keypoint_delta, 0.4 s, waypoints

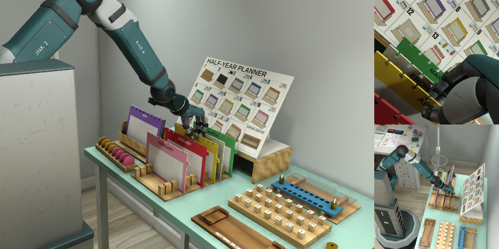R 50 459 1160, 15 98 12, 76 -19 62, 8, tips 15 35 124, 21 58 125, 4 58 126. Base. Camera 603, 2 34 94, 100 -5 0

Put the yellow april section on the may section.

R501500500505499506493502496t500505500i500495500m500495500 B500500500
